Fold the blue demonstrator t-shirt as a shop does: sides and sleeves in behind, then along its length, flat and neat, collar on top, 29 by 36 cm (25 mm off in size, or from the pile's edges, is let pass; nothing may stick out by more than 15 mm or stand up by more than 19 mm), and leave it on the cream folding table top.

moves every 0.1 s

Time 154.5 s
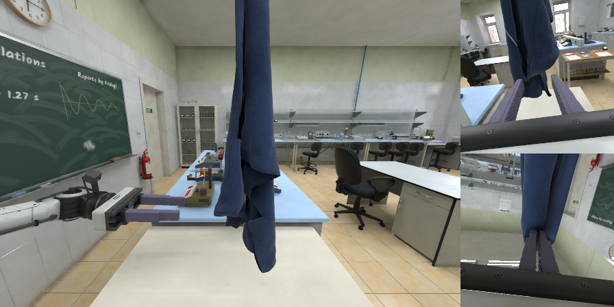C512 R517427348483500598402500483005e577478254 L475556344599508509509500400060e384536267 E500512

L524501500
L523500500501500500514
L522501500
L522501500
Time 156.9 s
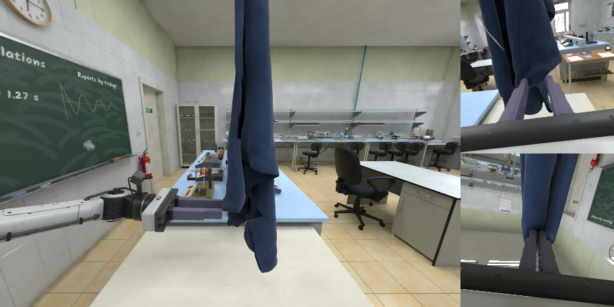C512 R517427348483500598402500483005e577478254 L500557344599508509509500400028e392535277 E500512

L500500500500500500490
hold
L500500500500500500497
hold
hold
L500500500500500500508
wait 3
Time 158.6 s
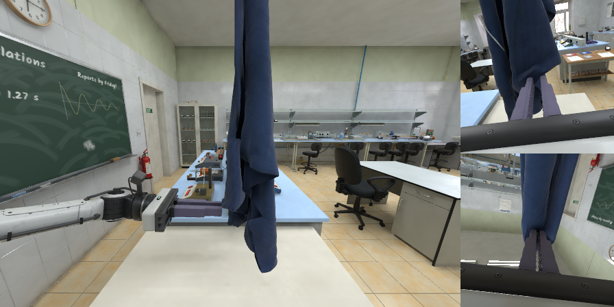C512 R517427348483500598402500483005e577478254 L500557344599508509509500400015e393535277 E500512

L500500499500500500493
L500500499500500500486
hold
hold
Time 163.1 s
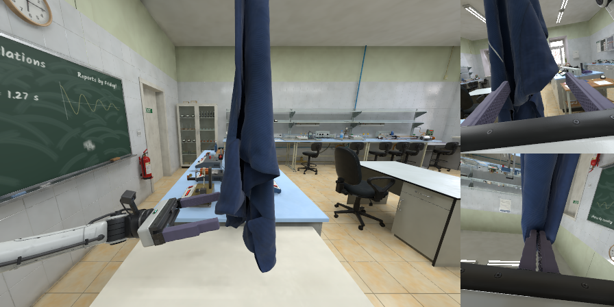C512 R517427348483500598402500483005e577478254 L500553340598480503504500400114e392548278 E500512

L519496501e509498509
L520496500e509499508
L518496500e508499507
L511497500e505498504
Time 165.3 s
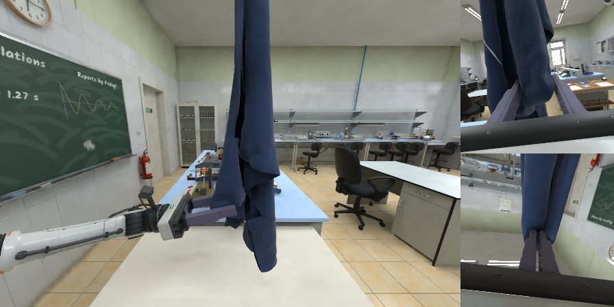C512 R517427348483500598402500483005e577478254 L508551343598479503503500400060e398547283 E500512

L500500503500500500490
L500500502500500500490
L501500502
L501500502500499500490
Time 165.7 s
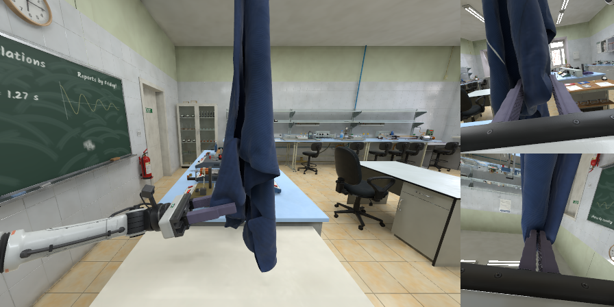C512 R517427348483500598402500483005e577478254 L509551344598479503503500400050e399547284 E500512

L500500502500499500490
L500500502500500500490
L500499502500500500490
L500500501500500500490
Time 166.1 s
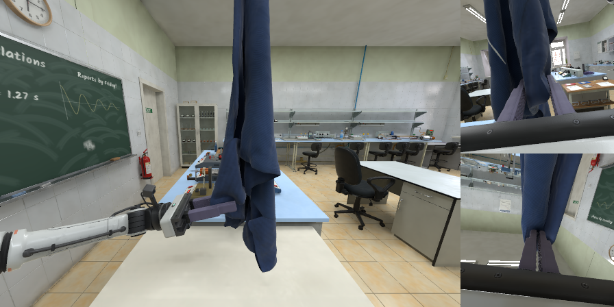C512 R517427348483500598402500483005e577478254 L509551345598479504504500400040e399547284 E500512

L500500500500500500490
hold
L500500500500500500490
L500500500500500500490
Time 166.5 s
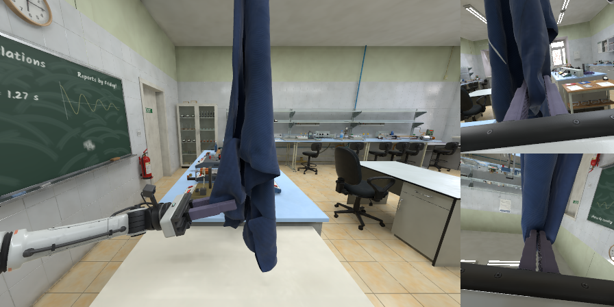C512 R517427348483500598402500483005e577478254 L509551345598479504504500400028e399547284 E500512

L500500500500500500490
L500500500500500500490
L500500500500500500491
L500500500500500500495
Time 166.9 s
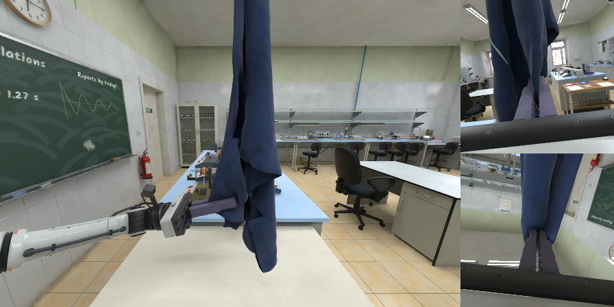C512 R517427348483500598402500483005e577478254 L509551345598479504504500400008e399547284 E500512

hold
hold
hold
hold
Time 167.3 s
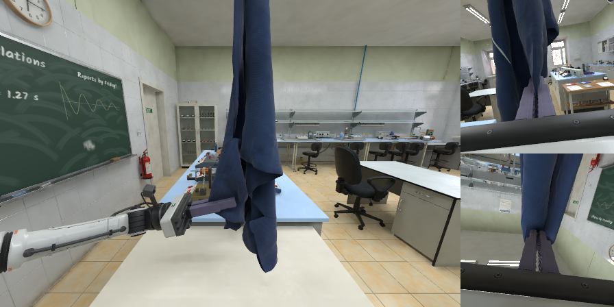C512 R517427348483500598402500483005e577478254 L509551345598479504504500400005e399547284 E500512

L500499500500500500490
hold
hold
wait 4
R501500500 L499499499500500501500
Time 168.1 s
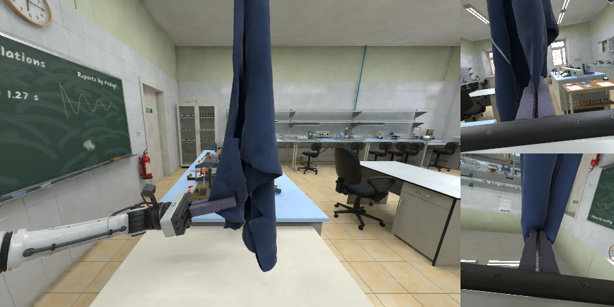C512 R517427348483500598402500483005e577478254 L509551345598479504504500400004e399547284 E500512

R507503498499499499500 L491495498502498504500
R513506497497498498500 L482489498505496507500
R516507495496498498500 L478486497506496509500
R516508496496498498500 L477486496506496510500e483474481
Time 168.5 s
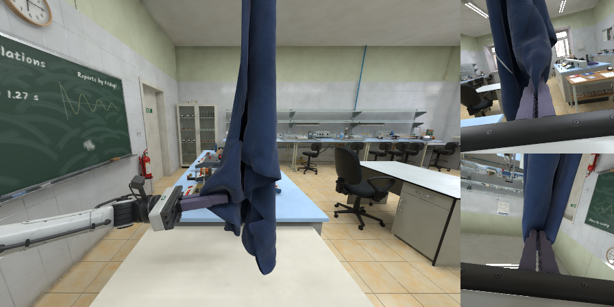C512 R522429347481504598402501481005e582478254 L502547344599488508508506401004e393541279 E500512

R516508496496498498500 L477485496506496509500
R516509496495498497500 L478485497506496509500
R516509496496499497500 L479485497505496509500
R516508497496499498500 L479485497505496509500
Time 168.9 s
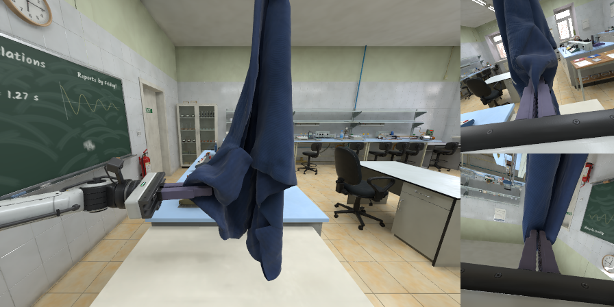C512 R529434346479511597403504478005e588480253 L492541343599501514513516402004e387532270 E500512

R516508496496498498500 L479484498506496509500
R516508496496498498500 L479484497506496509500
R516509496496499498500 L480484497506496509500
R515509496496498497500 L480484497506495509500e494483481
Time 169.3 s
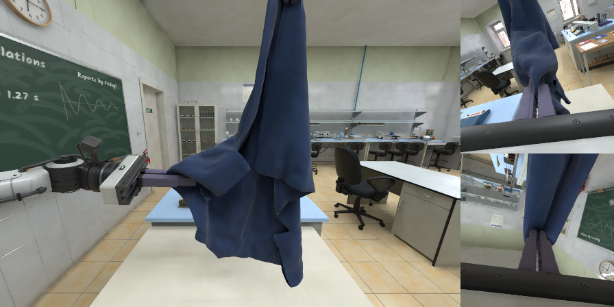C512 R536437344477518596403505475005e594482253 L483534342597513521517527405004e382526261 E500512

R515509496496498497500 L481484497506495509500
R515509496496498498500 L482483497506496509500
R516509497496499498500 L481483498505496509500
R515509497496499498500 L481483498505496509500
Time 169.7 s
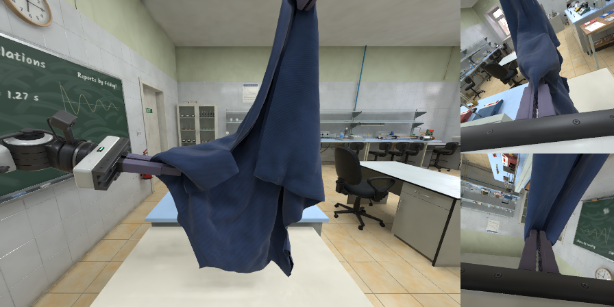C512 R543442342475524594404507472005e598484252 L475527340593524529519537409004e381520253 E500512

R516509497496498497500 L482483498506496509500e497494487
R515510496496498497500 L484482498506495509500e498494488
R515511496495498499500 L487480498506495509500e499493489
R513511496495498501500 L489478497506496510500e501492493
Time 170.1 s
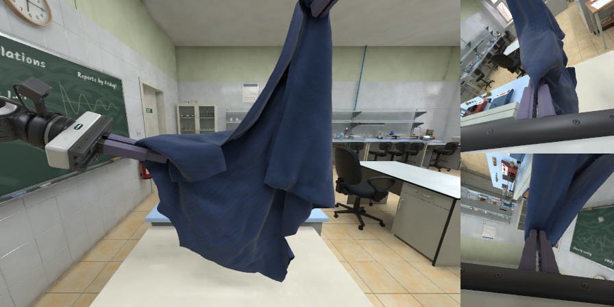C512 R549446341473531591405508469005e602486252 L468518339587533538519547414004e380516248 E500512

R513511497496498501500 L490477497506496509500e502492495
R513512497496498501500 L491477498506495509500e502492495
R513512497496498501500 L491477498506495509500
R513512497496497501500 L490476497506496509500
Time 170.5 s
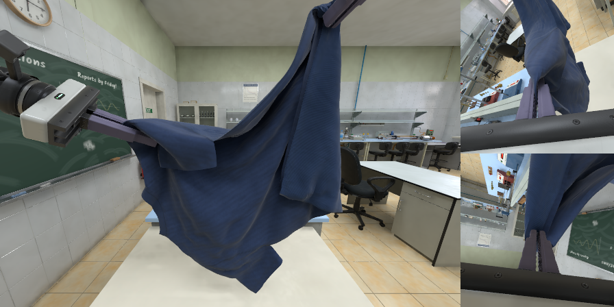C512 R555451339470536588406505466005e607489252 L463508338578541547517557420004e381513246 E500512

R513512497495497501500 L490476497506496509500e505490498
R513512497495498501500 L491475498506496509500e505492501
R512512497496498501500 L491475498506495509500e506491501
R512513496496498501500 L491475497506495509500
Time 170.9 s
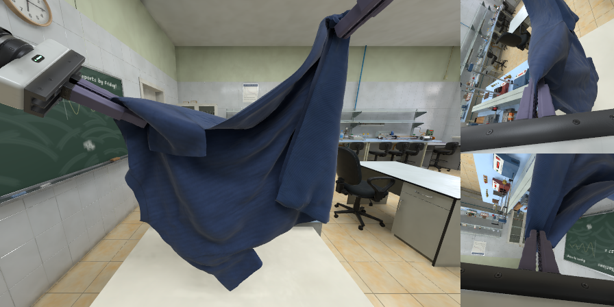C512 R561457338466541584407501462005e612492252 L459497337569547555514566426004e383508245 E500512

R513513496495498501500 L491475497506495509500
R513512496495497501500 L492474497506496509500e509488502
R512513497496497501500 L492473498506496509500e510490505
R512513498496498501500 L492474498506495508500e510489504
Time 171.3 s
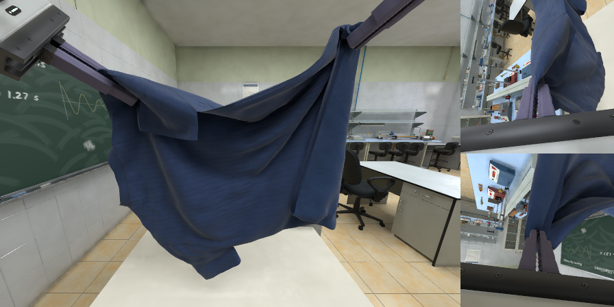C512 R566462337462546580409496459005e616495252 L455486336558551564508574433004e388503246 E500512

R512513497495498501500 L492473497506495509500e512488503
R512512496495498502500 L492472497506496509500e514486504
R512513496496498502500 L493472498506496509500e515485503
R511513497496498501500 L495474498506496508500e514487504
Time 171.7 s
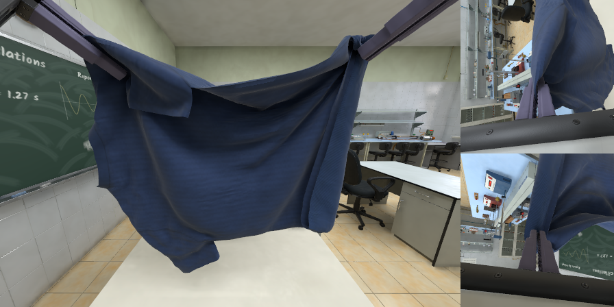C512 R572468335459551576410491457005e619499252 L452474335546552572502580440004e393497247 E500512

R507508498 L497484498504497505500e508493503
R502502499499499500500
hold
hold
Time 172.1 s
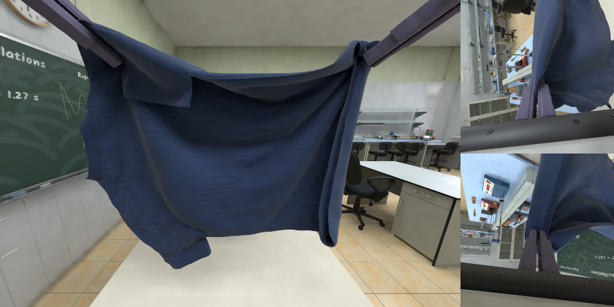C512 R573470335457552574411490456005e620500252 L451470335542552575500582443004e395495248 E500512

E500501
E500515
E500535
E500549
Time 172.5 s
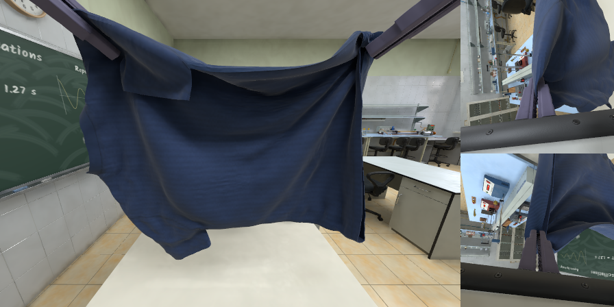C515 R573469335457552574411490456005e620498252 L451469335542552574500582443004e395494248 E500515

E500544
hold
hold
hold
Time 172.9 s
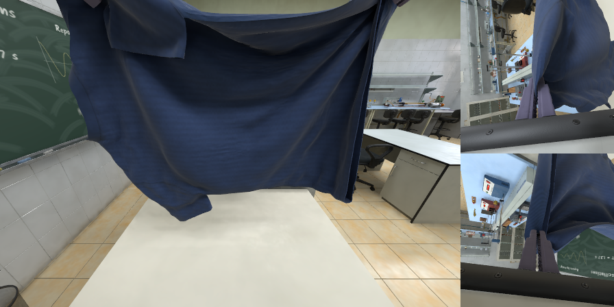C524 R573465335457552574411490456005e620495252 L451466335542552574500582443004e395490249 E500524

hold
hold
hold
hold
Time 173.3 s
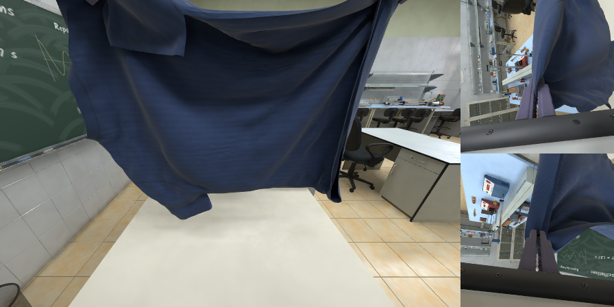C524 R573465335457552574411490456005e620495252 L451465335542552574500582443004e395490249 E500524

hold
hold
hold
hold
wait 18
